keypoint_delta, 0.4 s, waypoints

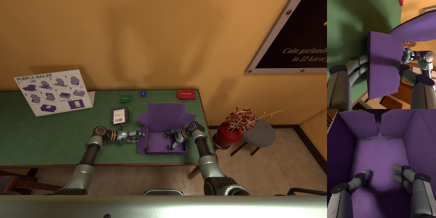R 27 792 330, -66 75 1, -1 -2 100, 50, tips 0 -34 146, 12 33 147, -12 34 146. L -144 732 334, 84 50 18, 51 -86 0, 59, tips 0 39 145, 12 -37 146, -12 -38 147. Base. Head 0 53. Camera 817, 0 80 60, 100 0 0

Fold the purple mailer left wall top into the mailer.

R500506500501499492500502501t500500500i500500500m500502501 L500501503499503499504496499t500501500i500501500m500501500 B500500500
